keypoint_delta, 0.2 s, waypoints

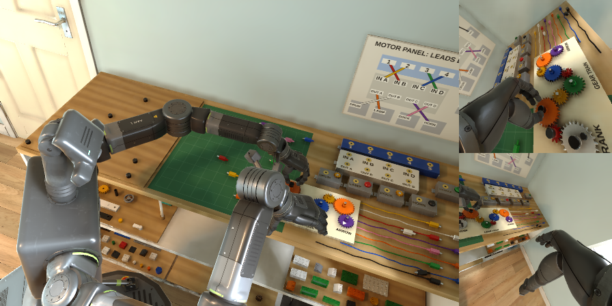R 176 734 478, 0 100 0, 96 0 27, 96, tips 15 -12 123, 21 106 124, 4 106 125, -13 107 122, -28 104 102. L 265 995 834, 1 100 2, -100 1 0, 19, tips 15 -29 124, 24 -64 125, 5 -63 125, -10 -42 58, -22 -41 52. Base. Camera 1058, 3 72 69, 100 -4 0

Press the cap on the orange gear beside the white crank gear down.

R500500500500500500500500500 L502497503513501496522495496t500500500i500499500m501499500r500501506l500501505 B500500500
